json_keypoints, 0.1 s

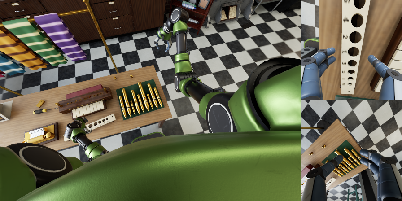R 689 -277 390, -1 0 -100, -55 -84 0, 39, tips 0 -29 145, 12 27 147, -12 27 147. L 379 435 61, 0 0 -100, 99 15 0, 78, tips 0 48 146, 12 -47 147, -12 -47 147. Base. Head -16 68. Camera 89 -16 1016, 36 -10 -93, -28 -96 0
{"right": {"points": [690.0, -277.2, 509.6, 705.3, -252.3, 389.5, 672.9, -302.1, 389.7], "thumb": [0.0, -29.1, 145.2], "index": [11.5, 27.4, 146.7], "middle": [-11.5, 27.4, 146.7]}, "left": {"points": [379.6, 435.2, 180.7, 427.8, 442.2, 60.7, 331.2, 427.9, 60.8], "thumb": [0.0, 48.0, 145.9], "index": [11.5, -46.8, 146.9], "middle": [-11.5, -46.8, 146.9]}, "base": [0.0, 0.0, 0.000], "head": [-0.280, 1.190]}

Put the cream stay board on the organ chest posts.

{"right": {"points": [690.3, -277.0, 509.6, 705.7, -252.0, 389.4, 673.0, -302.2, 389.7], "thumb": [0.0, -29.3, 145.3], "index": [11.5, 28.1, 146.8], "middle": [-11.5, 28.1, 146.8]}, "left": {"points": [378.6, 435.7, 176.2, 427.1, 442.8, 56.1, 329.9, 428.3, 56.2], "thumb": [0.0, 48.3, 145.9], "index": [11.5, -47.1, 146.9], "middle": [-11.5, -47.1, 146.9]}, "base": [-0.1, -0.1, 0.000]}
